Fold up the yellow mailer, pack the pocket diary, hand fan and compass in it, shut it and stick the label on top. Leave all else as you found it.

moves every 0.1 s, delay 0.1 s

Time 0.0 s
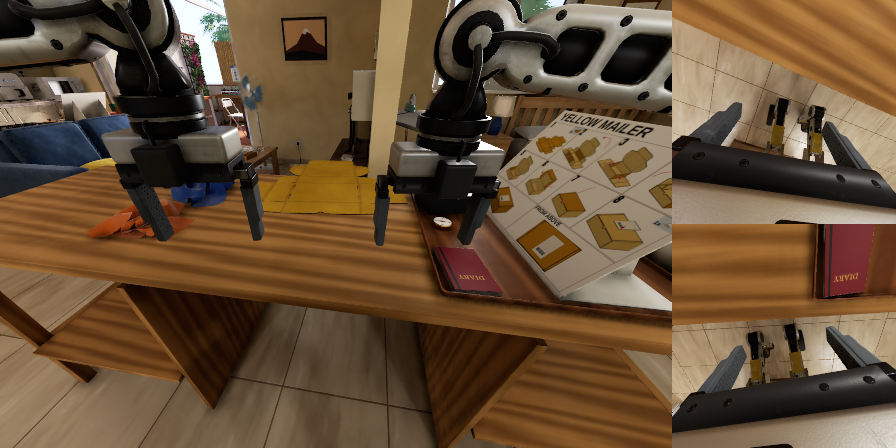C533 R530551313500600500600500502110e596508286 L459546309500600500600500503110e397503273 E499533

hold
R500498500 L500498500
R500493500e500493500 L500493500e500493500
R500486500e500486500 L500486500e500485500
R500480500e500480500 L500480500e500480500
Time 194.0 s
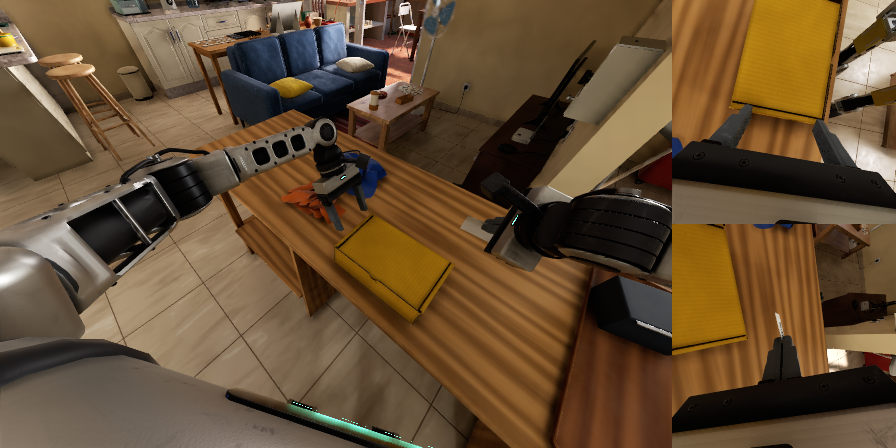C550 R573585318514574565548437561000e625542243 L510611344537587466433500426083e438559312 E514550

R440507500505503497500 L499516500
R441511496505503497500 L498530499
R447521494 L499529499
R455528493 L500520499
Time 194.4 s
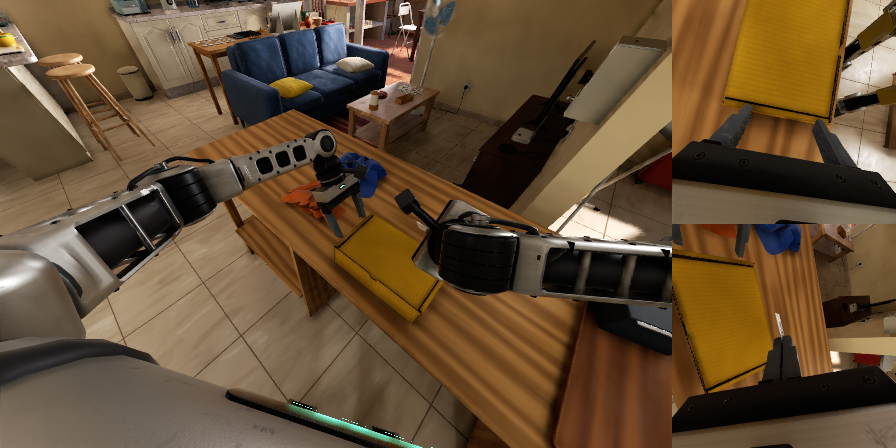C550 R544590317522567571548429553000e607551270 L509619344537587466433500426083e439562311 E514550

R474520495 L501510500
hold
R500502501
hold
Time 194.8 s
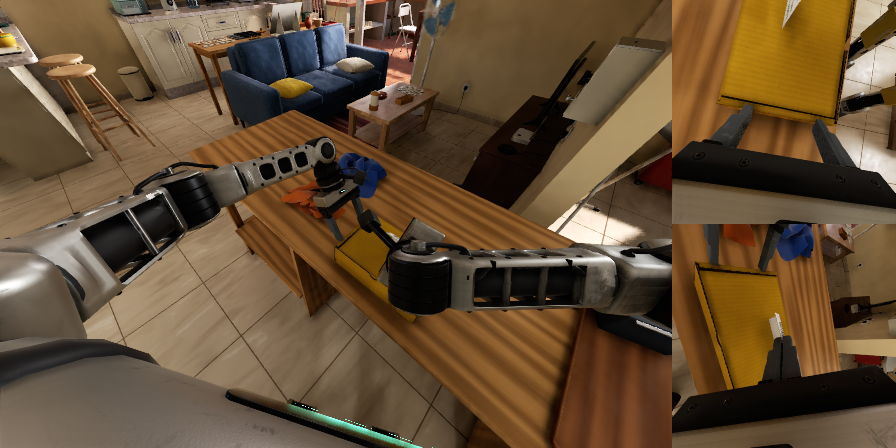C550 R535596316522567571547429552000e595559277 L510621344538586466433501426082e440564311 E514550

R501502502
R507508507500499500500
R511514511500498500500
R506516506
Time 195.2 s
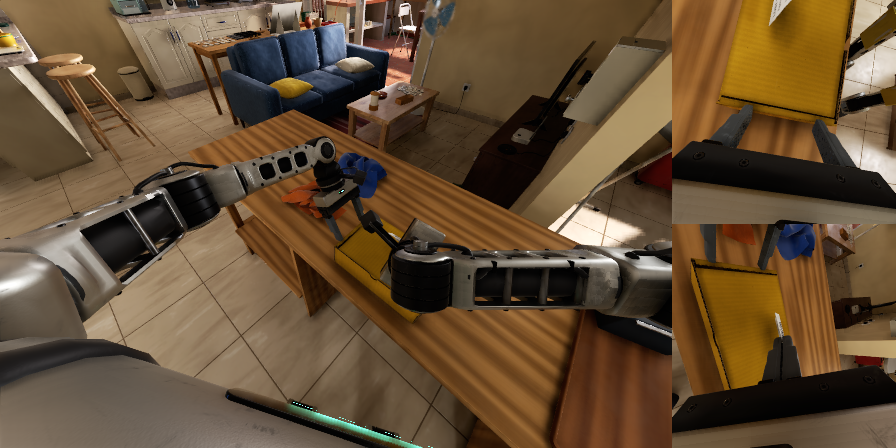C550 R537599318522567571547429553000e596559276 L510621344538586466433501426082e440564311 E514550

R498516498e498504499
R493515493
R492515492
R493516492
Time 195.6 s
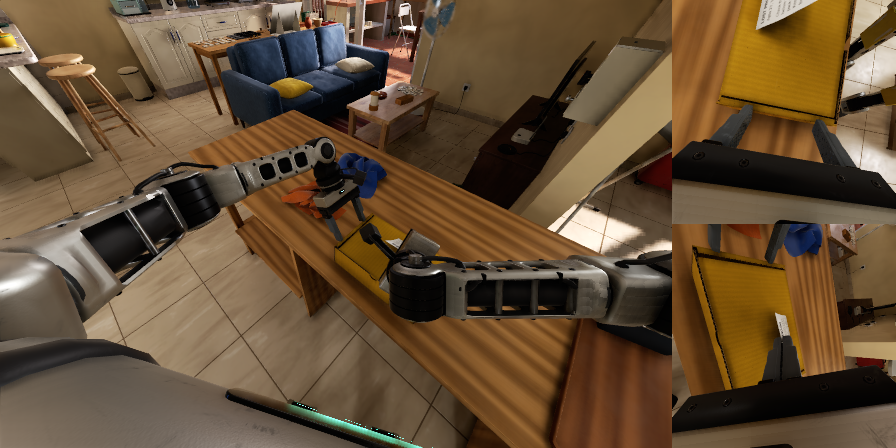C550 R536605317521567571546429553000e596561274 L510621344538586466433501426082e440564311 E514550

R493517493
R493518494
R494517494
R496516495
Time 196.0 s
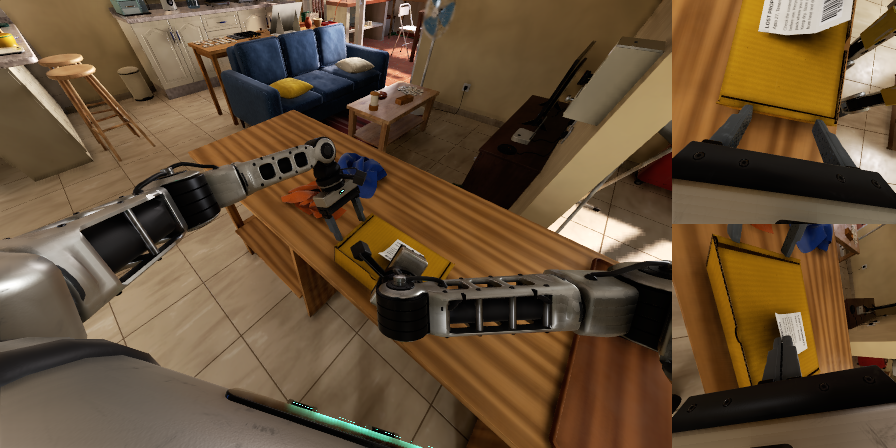C550 R532613313521567571546429553000e593566274 L510621344538586466433501426082e440564311 E514550

R497512497500500500516
R499505500
R502497502
R503496503
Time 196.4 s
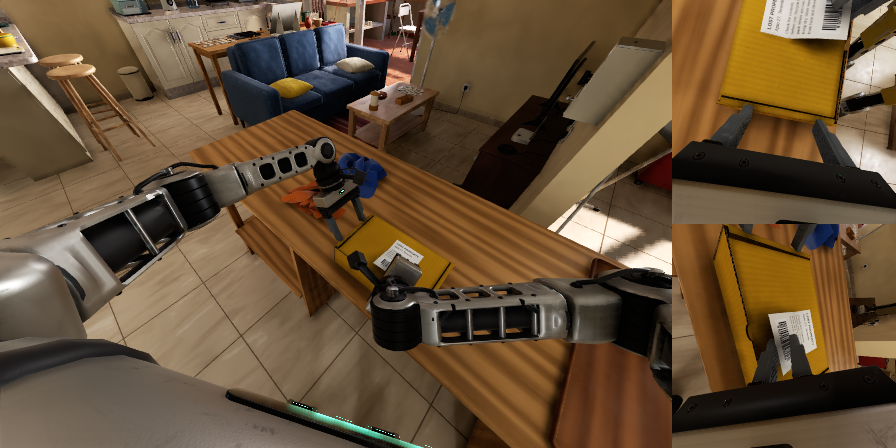C550 R532616312521567571546429553017e591569273 L510621344538586466433501426082e440564311 E514550

R501498502
hold
hold
hold
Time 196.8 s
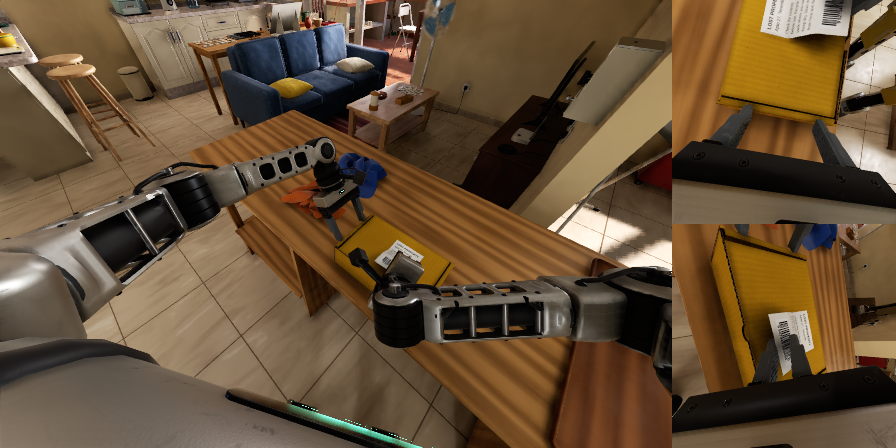C550 R532615313521567571546429553017e592568273 L510621344538586466433501426082e440564311 E514550

hold
hold
R501501502
hold
hold
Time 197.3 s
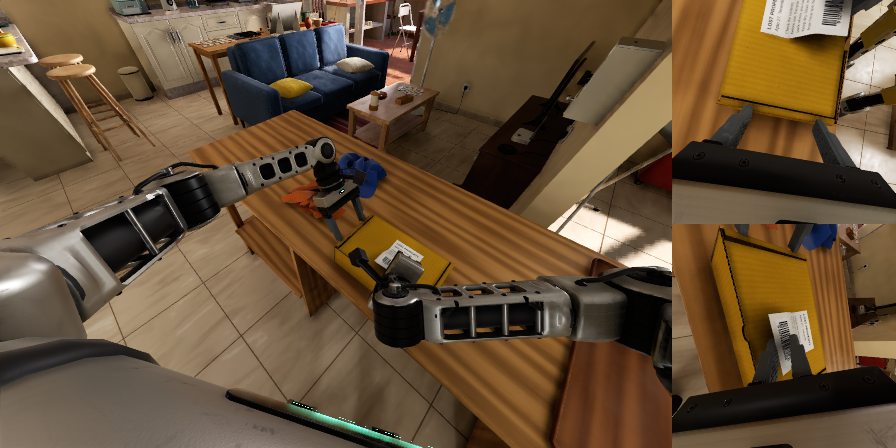C550 R532615313521567571546429553017e592568273 L510621344538586466433501426082e440564311 E514550

R500501501
hold
hold
R495495495500500500504
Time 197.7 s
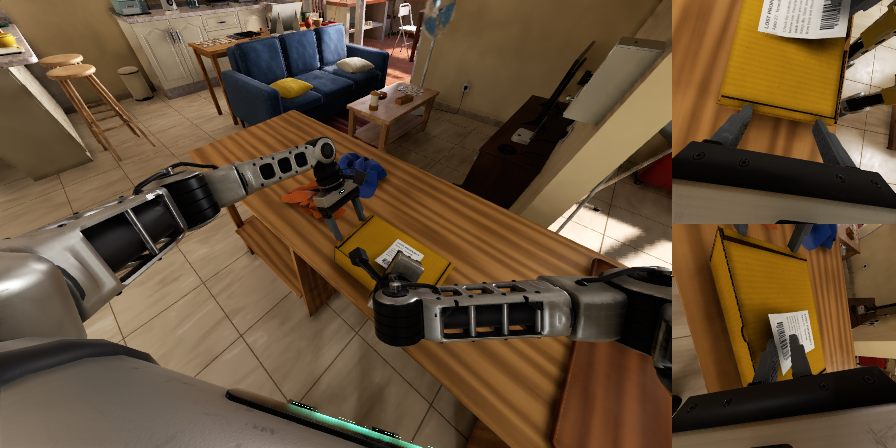C550 R532615313521567571546429553017e592568273 L510621344538586466433501426082e440564311 E514550

R490489489499500501500
R487486486493500506500e497498504
R489487488486500511500e506494501
R502493502480501514500e520489494
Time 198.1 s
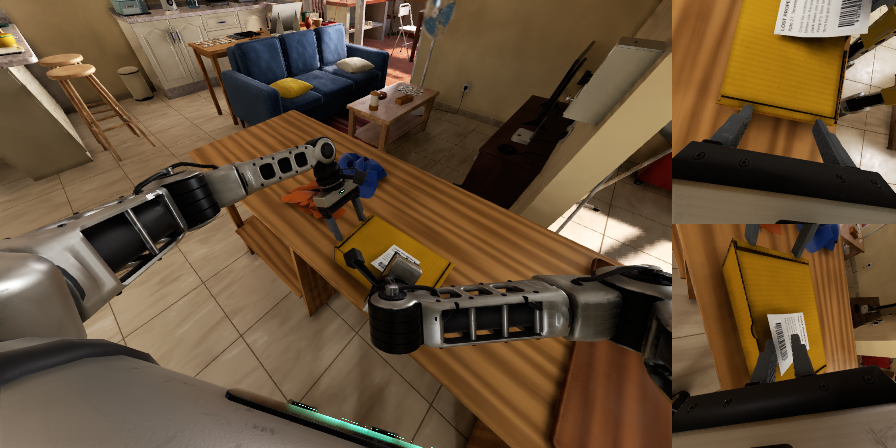C550 R529612309520569570547431554021e590568274 L510621344538586466433501426082e440564311 E514550

R514501517475502516495e529485488
R520506524473502516500
R519509524474502517500
R516516520477502515500
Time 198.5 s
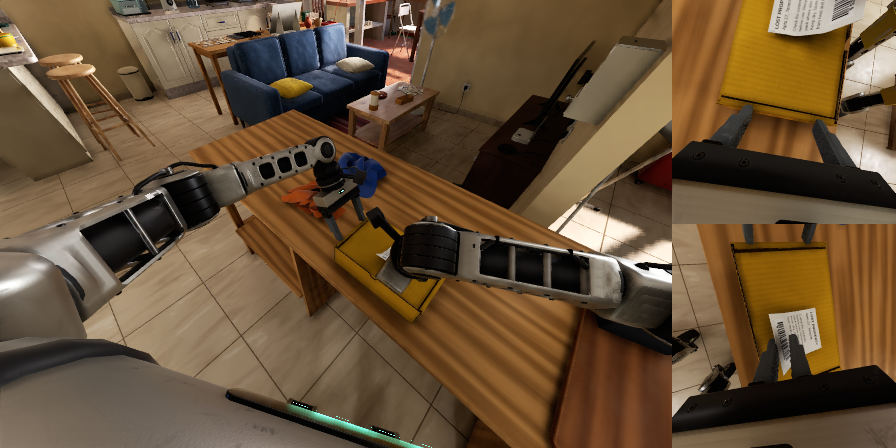C550 R532611313502592539561468572016e600563271 L510621344538586466433501426082e440563311 E514550

R513522515481501513500
R507523508488501507500
R502518502
R500512500500500500500
